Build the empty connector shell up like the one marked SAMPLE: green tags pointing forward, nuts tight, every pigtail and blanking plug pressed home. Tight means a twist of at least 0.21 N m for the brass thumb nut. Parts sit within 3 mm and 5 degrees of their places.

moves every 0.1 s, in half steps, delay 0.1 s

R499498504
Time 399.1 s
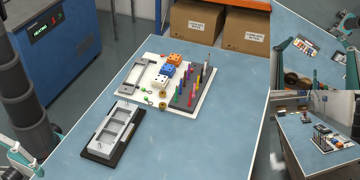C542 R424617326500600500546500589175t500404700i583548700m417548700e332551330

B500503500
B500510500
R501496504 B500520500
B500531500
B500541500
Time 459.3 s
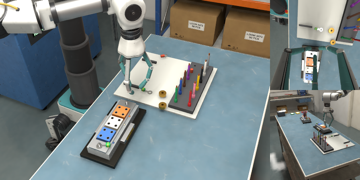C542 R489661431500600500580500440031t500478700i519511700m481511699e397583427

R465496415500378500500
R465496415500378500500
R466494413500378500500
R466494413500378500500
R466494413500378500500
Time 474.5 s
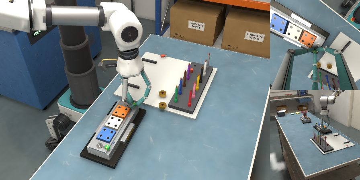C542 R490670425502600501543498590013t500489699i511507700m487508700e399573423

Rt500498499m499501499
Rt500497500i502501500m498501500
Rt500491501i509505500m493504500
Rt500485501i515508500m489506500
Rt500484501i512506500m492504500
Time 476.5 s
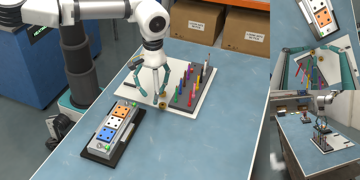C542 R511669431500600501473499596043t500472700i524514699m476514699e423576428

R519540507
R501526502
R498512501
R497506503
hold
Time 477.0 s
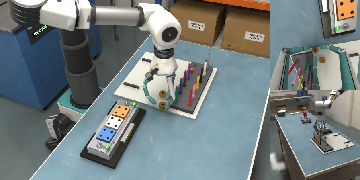C542 R515676432500600500460500592043t500472700i525514699m476514699e426578430

hold
hold
R499506504498498500500t500503500i498499500m502499500
R499514504t500506500i496498500m504498500
R499516504m504498500
Rt500506500i496498500m504498500
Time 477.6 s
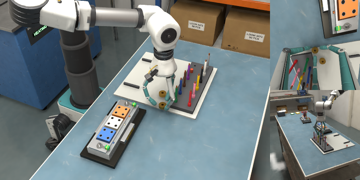C542 R515679432500600500459500591036t500477700i522513699m479513699e426579431

Rt500506500i496498500m504498500
Rt500506500i496498500m504498500
Rt500506500i496498500m504498500
R498494501t500501499i496498500m504497500
R492480498t500503499i498498499m502498499
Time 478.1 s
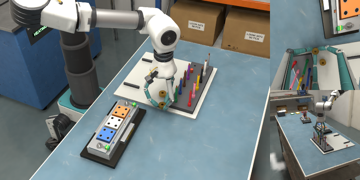C542 R515680432500600500459501591024t500484700i517510700m483510700e426579431

R484464490t500508497i493495497m507495497
R461450466t500512496i488493495m513493495
R436448441t500512496i486492495m514492495
R415452419500498500500t500509497i489493496m511493496
R403456410t500507498i491494497m509494497
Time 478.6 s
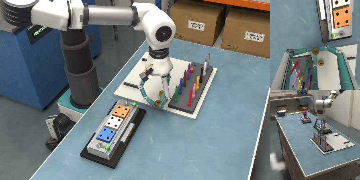C542 R507672425501600499459501591022t500485699i516510699m485510699e416574425

R398458405
R396460404502498500500
R394462402
R394464402501498502500
R394468404
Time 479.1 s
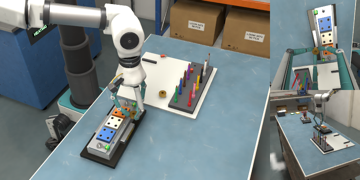C542 R488665407501600500458501591022t500485699i516510699m484510699e400566420

R398470405500498502500e430454491
R407482416
R424490430
R451510457
R474520479
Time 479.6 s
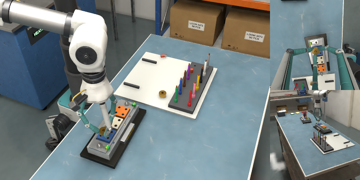C542 R467660387500600500457500590022t500485699i516510699m484510699e385557418

R491522496
R500514502
R501506504
R499502504
hold
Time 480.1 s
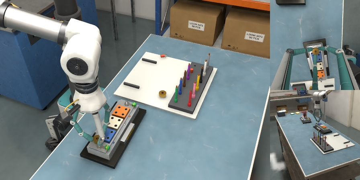C542 R464664384500600500457500590022t500485699i516510699m484510699e385558418

hold
Rt500507499i490494497m510495497
hold
hold
hold
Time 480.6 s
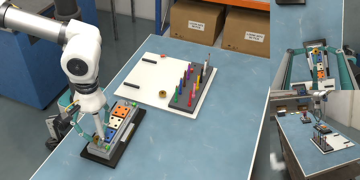C542 R464665384500600500457500590022t500485700i517510699m485510699e385558418

R502498500502500499500
R502498499
R504498499
R501498502
R499500504
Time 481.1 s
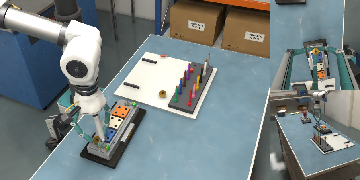C542 R464665384500600501457499590022t500485700i517510699m485510699e385559418

R499504504
R499506504
R500508502
R498506501
R498506501
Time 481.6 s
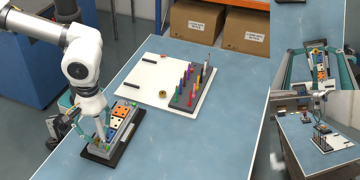C542 R465666384500600501457499590022t500485700i517510699m485510699e386559419

Ri489495496m509495497
R499500504
hold
hold
R500498502500546498500
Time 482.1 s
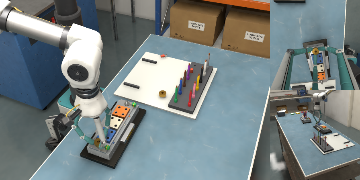C542 R465667384500600501457499590022t500485700i516510699m485510699e386560419

R498498501500592498500
R495498503500630498500
R495500503500640498500i488495496m508493497
R495500503500642500500e498502501
R497498505500644500500t500508497i487495496m509492496
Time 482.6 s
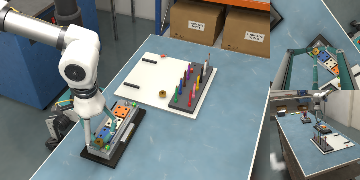C542 R464668383502600500528499596022t500485700i517510699m485511699e384560419

R497498505500644500500t500509497i486494496m511492496
R497498505500644500500t500507497i487494496m510493496
R499498506500642500500t500509497i486493495m511492496
R499498506500642500500i485493495m513491495
R499498506500644500500t500508498i487494496m510493496e504506501
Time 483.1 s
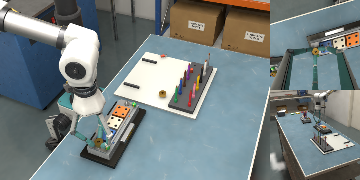C542 R464668384501600498599499513021t500485699i516510699m485510699e383562420

R499498506500644500500t500507498i488495496m509494497
R501498506500644500500
R501498506498642500500t501508498i487494496m510493497
R501498506498642500500t501509497i485493495m512492495
R501498504498642500500t501508498i487494496m511493496e508510502
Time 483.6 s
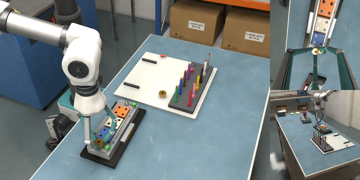C542 R464668384499600498560499420022t500485699i516510699m485510699e384563420

R501498504500644500500t501507498i488495497m509494497
R503498503500644500500t501506498i489495497m508494497
R503498503500644500500
R503498503500644500500t501507498i488495496
R501498502498644500500t501508497i487494495m511493496e508508502
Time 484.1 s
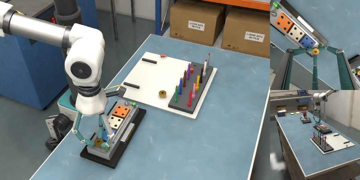C542 R464668385498600500470499405022t500485699i516510699m485510699e385565420

R501498502498642500500t501509497i485493495m512492495
R502498500498642500500t501510497m513491495
R502498500500636500500t501508498i487494496m510493496
R500498502500596500500t501506499i489496497m508494498
R500498502500552500500t501507498i487495496m510493497
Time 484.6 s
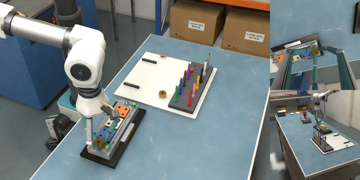C542 R465668384499600502402499483022t500485699i516510699m485510699e386567421

Rt501506498i489495496m508494497
Rt501507498i487494496m510493496
Rt501509498i486494496m511492496
R499498504500496500500t500505499i491496498m507495498
R497496503498482500500t500502499i497499499m502499499
R495492503497462497500t500499500i501500500m499500500
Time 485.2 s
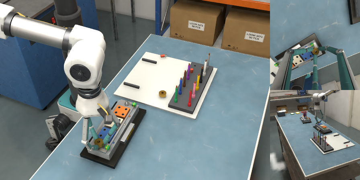C542 R465668384499600502401499490022t500485699i516510699m485510699e386567421

R493490502499424498500t500499500i501500500m499501500
R496488501499388498500t500498500i502500500m499501500e495484495
R498490501500364500500t500498500i502501500m498502500
R500492502500356500500t500499499m499501500
R499494504500352500500i499500500
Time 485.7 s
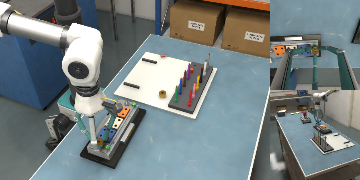C542 R464667384500600500423500437028t500481700i519511699m482511699e384565420

R499496504500352500500t500498500i498499500
R499496504500352500500i499499500
R500498502500352500500t500498500m500499500
R500496502500352500500t500499500i501500500e505490497
R500496502500352500500m499499500
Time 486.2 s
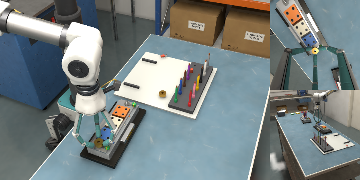C542 R464666384500600500520500402029t500479699i518511699m482512699e384564420

R499496504500352500500
R499498504500352500500
R499498504500352500500
R500496502500352500500
R498496501500354500500
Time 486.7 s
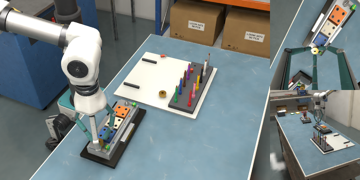C542 R464667384500600500599500483030t500478699i519511699m481510699e384562419

R498496501500354500500e507492496
R497496503500352500500
R499496504500352500500
R499496504500352500500
R499498504500352500500
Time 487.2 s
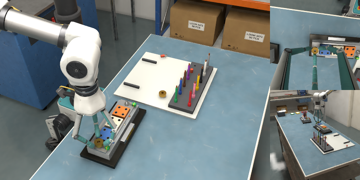C542 R464666384501600500569499572030t500478699i519511699m481510699e384560419

R500498502500352500500
R500496502500352500500
R500496502498352500500
R499496504498352500500e505490497
R499498504500352500500
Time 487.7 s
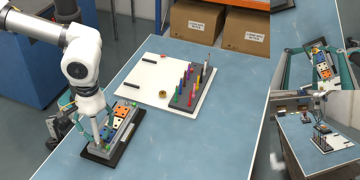C542 R464666384500600501458499591030t500478699i519511699m481510699e385560419

R499496504500360500500
R500500502500400500500
R500504502
hold
hold
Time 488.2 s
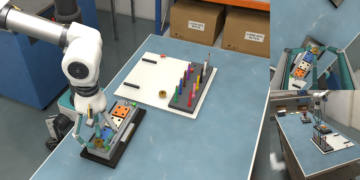C542 R464667384500600500407499537030t500478699i519511699m481510699e386559418

hold
hold
R499496504500504500500t500504500i496498500m504498500
R499496504500506500500
R499496504500514500500t500505500i497498500m504498500
R499496504500526500500t500501500i500499500m501500500
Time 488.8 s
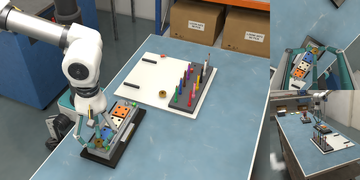C542 R464667384500600501407499538025t500481700i517510699m484509700e386559418

R499498504500564500500t500504498i494497498m506497498
R499498504500604500500t500508497i488494496m510493496
R500498502498634500500i489495497m508493497
R500496502498646500500t500507498i490496497
R500496502500648500500i490496497m508493497
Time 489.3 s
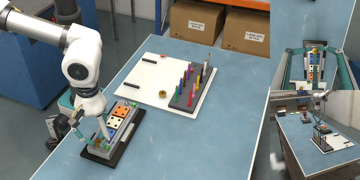C542 R464667384500600500447500585022t500483699i516509699m486509699e386560419

R499496504500650500500t500508498i488494496m509491496e502502500
R499496504500650500500t500509497i487493495m511490495
R499496504500650500500t500510497i486493495
R499496504500650500500
R499496504500650500500i487494496
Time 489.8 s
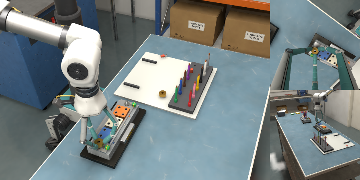C542 R464667384500600500552500586022t500483699i515509699m485509699e385560419

R499496504500650500500
R499496504500650500500
R499496504500650500500e504504501
R499496504500650500500
R499496504500650500500
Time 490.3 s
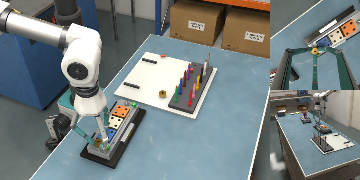C542 R464668384500600500600500492021t500483699i514509699m485509699e384562420

R499498504500650500500i488492495
R499496504500650500500
R499496504500650500500
R499496504500650500500e504506501
R499496504500650500500
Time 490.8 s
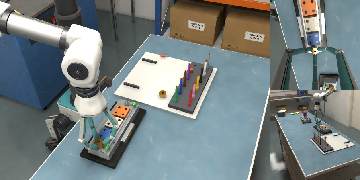C542 R464668384500600500527500404021t500483699i515509699m485509699e384564420

R499496504500650500500
R499496504500650500500
R499496504500650500500
R499496504500650500500m511489495
R499496504500650500500e504508501
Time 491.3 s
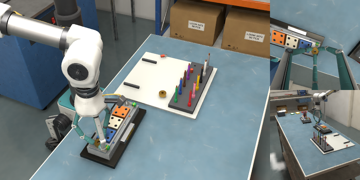C542 R464668384500600500434500425022t500483699i515509699m485509699e384565421

R499496504500642502500
R501496504500600502500
R501496504498554500500
R501496504498518500500t500509497i489493496m510491496
Rt500510497i488492495m511490495
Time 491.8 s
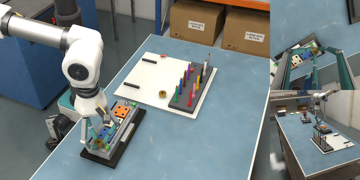C542 R464668384500600500400500492022t500483699i515509699m485508699e384566421

hold
R499496504500496500500t500507498i491494497m508492497
R499494504500482500500t500502499i497498499m503497499
R499492504500462500500t500499500i501500500m499500500
R501490504500426500500t500499500i501500500m499501500
R501488502500392500500t500498500i501500500m499501500
